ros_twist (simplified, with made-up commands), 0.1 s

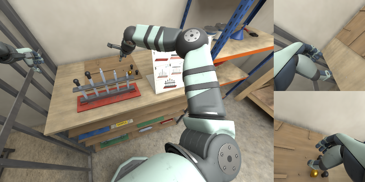R 684 -250 174, 27 27 -92, 79 -62 5, 37, tips 13 14 105, 18 64 106, 3 64 105, -10 65 102. L 672 147 272, 14 -8 -99, -97 20 -15, 46, tips 13 -10 104, 18 -68 105, 3 -68 105, -11 -69 102. Base. Head -30 52. Camera 121 -39 576, 53 -31 -79, -50 -86 0

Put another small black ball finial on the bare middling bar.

right_twist: {linear: {x: 0.065, y: -0.176, z: -0.123}, angular: {x: -0.06, y: 0.05, z: -0.31}}
right_gripper: {position: 0.037}
right_thumb: {thumb_x: 0.000, thumb_y: 0.000, thumb_z: 0.000}
right_index: {index_x: 0.000, index_y: 0.000, index_z: 0.000}
right_middle: {middle_x: 0.000, middle_y: 0.000, middle_z: 0.000}
right_ring: {ring_x: 0.000, ring_y: 0.000, ring_z: 0.000}
left_twist: {linear: {x: 0.000, y: 0.000, z: 0.000}, angular: {x: 0.00, y: 0.00, z: 0.00}}
left_gripper: {position: 0.046}
left_thumb: {thumb_x: 0.000, thumb_y: 0.000, thumb_z: 0.000}
left_index: {index_x: 0.000, index_y: 0.000, index_z: 0.000}
left_middle: {middle_x: 0.000, middle_y: 0.000, middle_z: 0.000}
left_ring: {ring_x: 0.000, ring_y: 0.000, ring_z: 0.000}
cmd_vel: {linear: {x: 0.000, y: 0.000}, angular: {z: 0.00}}
head: {pan: 0.00, tilt: 0.00}
